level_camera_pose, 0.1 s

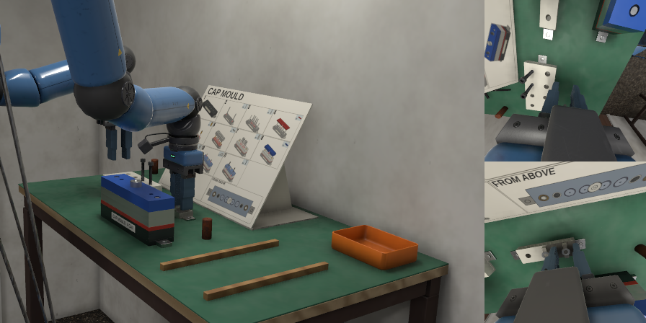R -119 384 1340, 0 100 0, 59 0 -81, 30. L -284 306 1465, 0 100 0, -81 0 -59, 26. Base. Camera 415, 1 21 98, 100 -4 0
R470596585500600500559500419030 L429576616500600500419500441026 B500500500

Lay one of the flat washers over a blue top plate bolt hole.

R470596585499600500559500419000
